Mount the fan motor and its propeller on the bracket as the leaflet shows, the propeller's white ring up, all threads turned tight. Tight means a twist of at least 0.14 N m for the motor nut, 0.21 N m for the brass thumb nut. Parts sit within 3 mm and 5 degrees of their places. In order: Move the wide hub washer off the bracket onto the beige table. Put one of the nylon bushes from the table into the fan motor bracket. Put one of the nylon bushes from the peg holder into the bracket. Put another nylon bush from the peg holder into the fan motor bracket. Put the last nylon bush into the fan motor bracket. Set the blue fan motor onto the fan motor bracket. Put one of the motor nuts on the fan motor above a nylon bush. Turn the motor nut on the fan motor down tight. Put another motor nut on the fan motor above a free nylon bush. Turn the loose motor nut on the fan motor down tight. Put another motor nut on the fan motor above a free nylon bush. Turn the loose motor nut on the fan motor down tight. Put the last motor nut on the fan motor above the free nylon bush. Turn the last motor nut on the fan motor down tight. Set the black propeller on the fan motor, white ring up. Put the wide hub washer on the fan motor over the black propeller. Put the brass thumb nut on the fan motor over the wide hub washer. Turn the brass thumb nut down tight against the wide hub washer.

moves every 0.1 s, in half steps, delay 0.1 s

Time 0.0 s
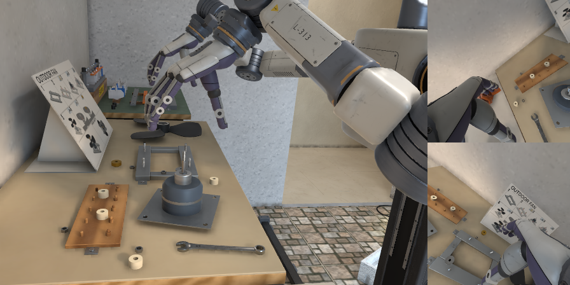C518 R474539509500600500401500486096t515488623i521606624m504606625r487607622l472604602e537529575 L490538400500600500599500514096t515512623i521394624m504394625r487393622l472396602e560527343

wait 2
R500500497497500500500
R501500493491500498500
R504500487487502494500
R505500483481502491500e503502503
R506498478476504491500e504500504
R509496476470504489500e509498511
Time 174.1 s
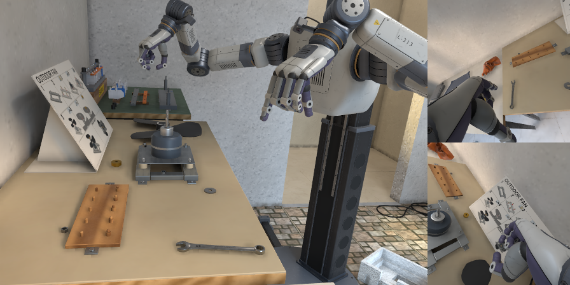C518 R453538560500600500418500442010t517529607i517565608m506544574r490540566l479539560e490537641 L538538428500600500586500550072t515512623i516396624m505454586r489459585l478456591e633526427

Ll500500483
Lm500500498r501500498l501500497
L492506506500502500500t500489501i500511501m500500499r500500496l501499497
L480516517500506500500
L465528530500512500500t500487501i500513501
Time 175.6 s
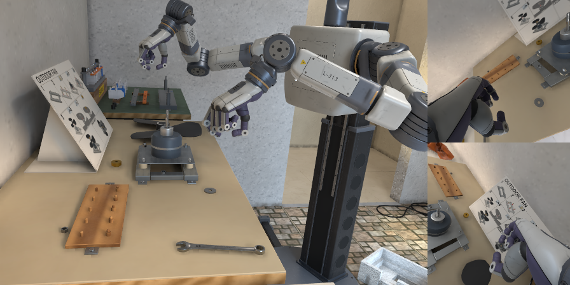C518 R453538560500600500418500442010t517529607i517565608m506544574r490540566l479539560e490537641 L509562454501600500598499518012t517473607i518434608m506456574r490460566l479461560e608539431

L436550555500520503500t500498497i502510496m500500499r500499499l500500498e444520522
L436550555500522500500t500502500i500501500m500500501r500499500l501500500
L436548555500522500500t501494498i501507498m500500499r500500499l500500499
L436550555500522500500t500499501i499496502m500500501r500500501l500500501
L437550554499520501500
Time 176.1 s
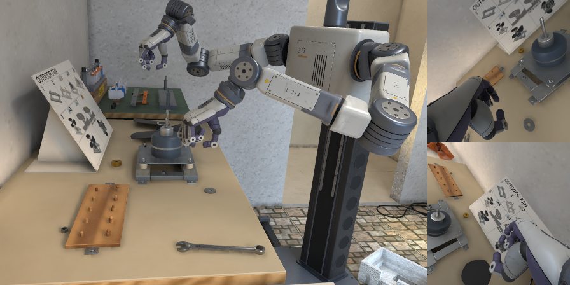C518 R453538560500600500418500442010t517529607i517565608m506544574r490540566l479539560e490537640 L492576469501600500600499498005t518469605i519441606m506456574r490460565l478461559e591546439

L437550554500520503500
L436550555501522501500
L439550552500520500500
L443544548500518500500
L454536539499516501500
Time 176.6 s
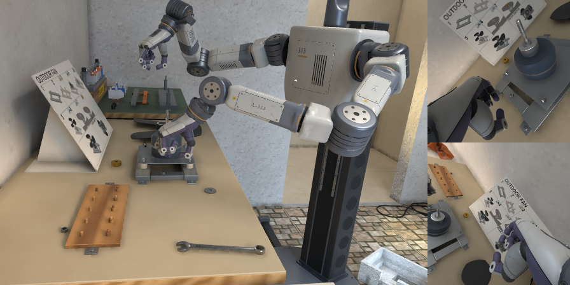C518 R453538560500600500418500442010t517529607i517565608m506544574r490540566l479539560e490537640 L478587481501600500598499482008t517470606i518437608m506456575r490460566l478461560e579550448

L466526531500512503500
L480516519
L490508508500502500500
hold
hold
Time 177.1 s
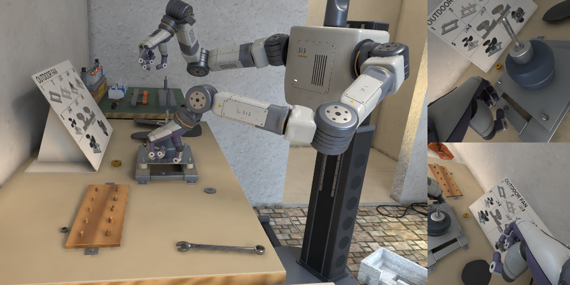C518 R453538560500600500418500442010t517529607i517565608m506544574r490540566l479539560e490537640 L471592487500600500597499475008t517470606i518437608m506456575r490460566l478461560e572552455

L500500500
L500502500
L500514500501502501500
L500526500
L500536500500504500500
L500538500
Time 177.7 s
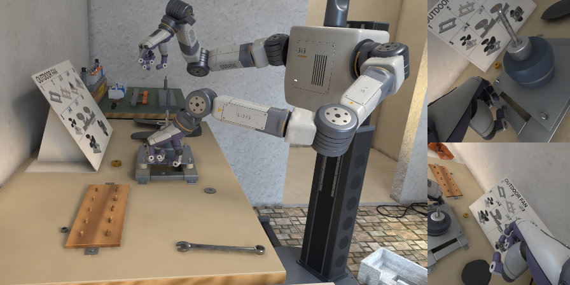C518 R453538560500600500418500442010t517529607i517565608m506544574r490540566l479539560e490537640 L471596487500600500596500474008t517470606i518437608m506456575r490460566l478461560e573554455

L500530500
L500520500
L500510500
hold
hold
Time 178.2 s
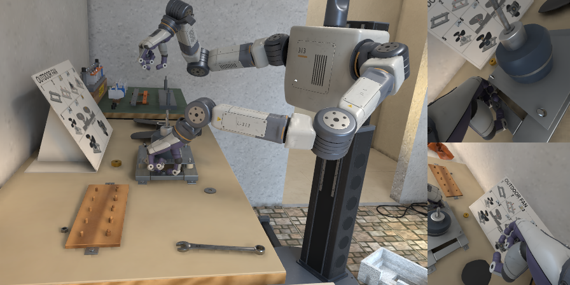C518 R453538560500600500418500442010t517529607i517565608m506544574r490540566l479539560e490537640 L471600486500600500596500473008t517470606i518437607m506456575r490460566l478461560e573555456

Lt500496501i500504501
hold
Lt500496500i500504500
L500504500500500500500t500497500i500505500
Lt500499500i500501500
R499500499 Lt500500499i500503499m500500499r500500499l501500499
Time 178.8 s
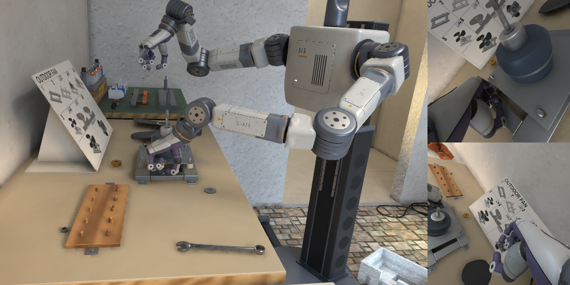C518 R453538560500600500418500442010t517529607i517565608m506544574r490540566l479539560e490537640 L471600487499600500596501473002t517466607i518441608m506456575r490460566l478461560e573555456

Lt501496497i501505497m500500497r500500497l501500497
Lt501493495i501508495
Li501507496m500500497r500500497
Lt501492496i502509496m500500497r500500497l501500497
Lm500500497
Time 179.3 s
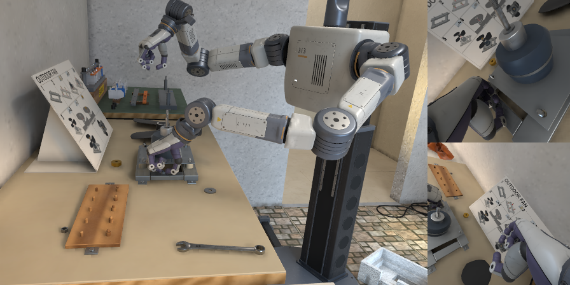C518 R453538560500600500418500442010t517529607i517565608m506544574r490540566l479539560e490537640 L471601487500600500596500473002t518466605i518442607m506456571r490460563l479461557e573556456

Lm500500497r500500497
Lm500500497r500500497l500500498
L500500500
L501490501500496500500m500500497r500499497l500500498e501490493
L504478504500492500500
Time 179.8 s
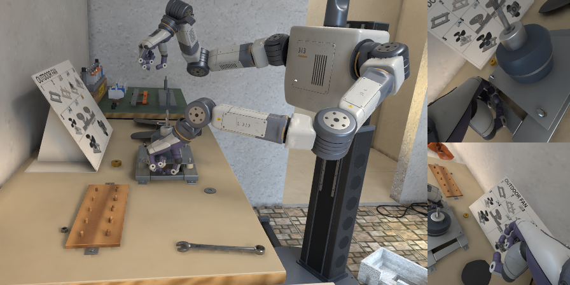C518 R453538560500600500418500442010t517529607i517565608m506544574r490540566l479539560e490537640 L471600487500600500597500474002t518466606i519442607m506456566r490460559l479460553e573555456

L512466508500480500500m500500497l500499498
L522462515500470500500
L531466523500462500500m500499498r500499499
L537474528500462500500
L540480531500460500500r500499499l500499499
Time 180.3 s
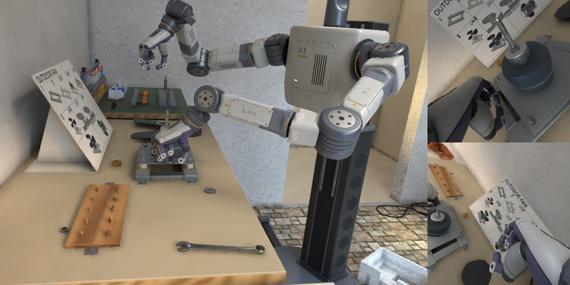C518 R453538560500600500418500442010t517529607i517565608m506544574r490540566l479539560e490537640 L477592491499600500600501498002t518466606i519442607m506456563r490459557l478460551e576555454

L541480529500460497500
L538480529500460497500
L537480528500462500500r499498499
L532484524500468500500
L528486520500474500500
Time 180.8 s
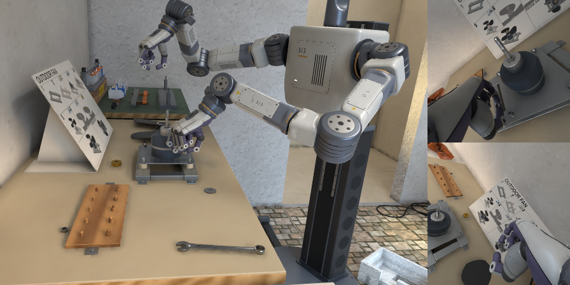C518 R453538560500600500418500442010t517529607i517565608m506544574r490540566l479539560e490537640 L487588497499600500595500530002t518466606i519442607m506455563r490457556l478459550e576558455

L516492512501484499500
L506496505
Le497492497
hold
hold
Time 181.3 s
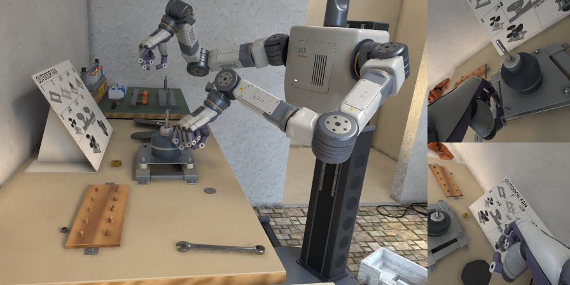C518 R453538560500600500418500442010t517529607i517565608m506544574r490540566l479539560e490537640 L488586499500600501593500537002t518466606i519442607m506455563r490457555l478459550e575557456

hold
hold
L501516501
L501528501
L501532501
L500524500
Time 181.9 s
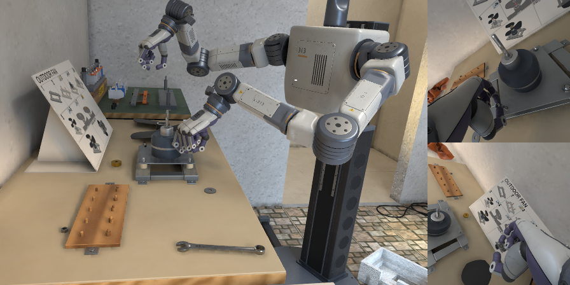C518 R453538560500600500418500442010t517529607i517565608m506544574r490540566l479539560e490537640 L489590499500600501593500537002t518466606i519442607m506455563r490457555l478459550e576559457

L499514501
L500506500
hold
hold
L500502500
L500506500
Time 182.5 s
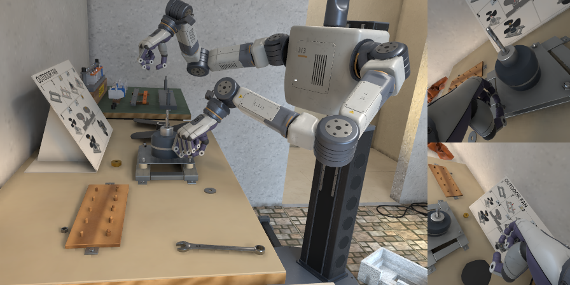C518 R453538560500600500418500442010t517529607i517565608m506544574r490540566l479539560e490537640 L489592499500600501593500537002t518466606i519442607m506455563r490457555l478459550e576560457

L500508500
L500510500
L500510500
L500510500
L500506500
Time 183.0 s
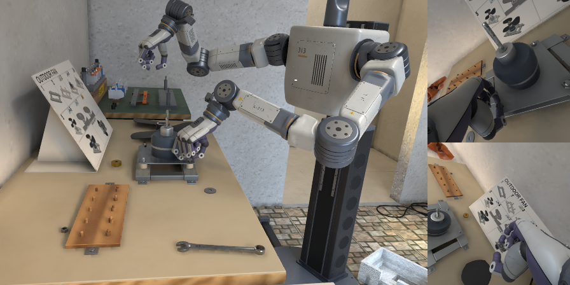C518 R453538560500600500418500442010t517529607i517565608m506544574r490540566l479539560e490537640 L489594499500600501593500537002t518466606i519442608m506455563r490457555l478459550e577561457

L500500500
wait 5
Lt501494498i501506497
Lt500498499i500502499
Lt500501500i500499500
Lt500504500i500496500
hold
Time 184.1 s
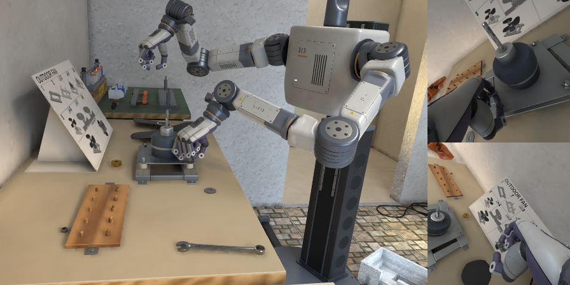C518 R453538560500600500418500442010t517529607i517565608m506544574r490540566l479539560e490537640 L489594499500600501593500537003t518466606i519441608m506455563r490457555l478459550e577561457

hold
L503500497499500501500t499500500i499498500m500501504r500502504l501502502
L506502487496500504500m500502507l501502505
L516504482497500506500m500502508r500502507l500501504
L529504494500500497500i499500500m500500506r500500504l500501506
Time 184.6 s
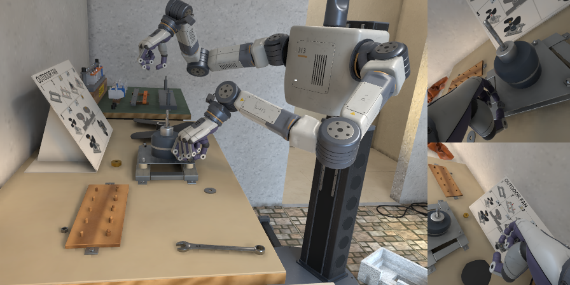C518 R453538560500600500418500442010t517529607i517565608m506544574r490540566l479539560e490537640 L489594498498600499593502537007t517469606i519437608m506457568r490459559l479460554e578561456

L533502511505500488500i499500500m500499505r500500504
L508500515505500486500r500500502l501500504
L482500511505500488500r500500502l501500502
L474500514r500500502
L482500519
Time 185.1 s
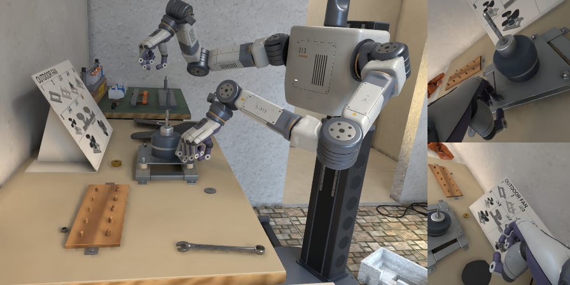C518 R453538560500600500418500442010t517529607i517565608m506544574r490540566l479539560e490537640 L491595499506600502593493537008t517469606i517436608m506456574r490459565l479461559e577561457

L494498524r500501501
L502498521
L508500518499500504500i500504499
L502500510496500510500i501505498
L467500489491500522500
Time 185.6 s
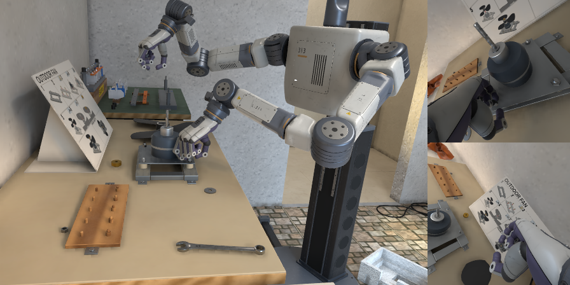C518 R453538560500600500418500442010t517529607i517565608m506544574r490540566l479539560e490537640 L491595503504600502593495537008t517469606i517435609m506456574r490460566l479461559e575562459

L442500472487500529500i501504498e499496499
L468500479489500527500i500501500
L512500490492500517500i500499500
L531502490i500498501
L522502482
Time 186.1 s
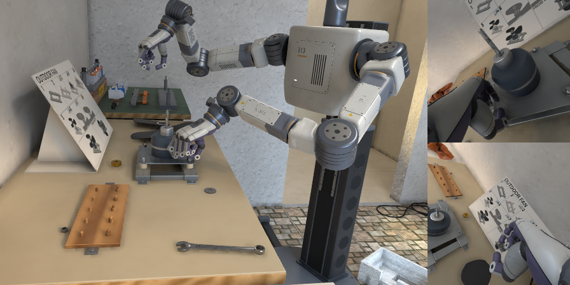C518 R453538560500600500418500442010t517529607i517565608m506544574r490540566l479539560e490537640 L487595500487599494592514536007t520469606i518438607m506456574r490460566l479461559e579563457

L506500478t497500501
L496500478t497499500
L491500481501500496500
L497500489504500490500
L533500511509500478500
